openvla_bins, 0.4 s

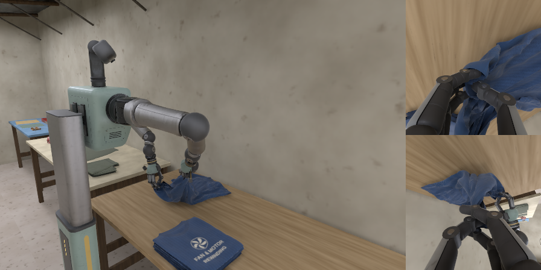R -84 208 1378, -16 51 85, -98 3 -20, 0, tips 0 12 137, 23 -14 138, 0 21 152, -23 -14 139. L -287 320 1601, 20 97 13, 62 -23 75, 2, tips 0 4 140, 23 4 140, 0 -16 147, -23 -5 144. Base. Camera 804, 1 -97 -24

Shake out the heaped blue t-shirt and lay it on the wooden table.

128 128 128 128 128 128 0 128 128 128 128 128 128 128 128 128 128 128 128 107 96 134 116 121 107 0 128 128 128 128 128 128 128 128 128 128 128 128 128 128 128
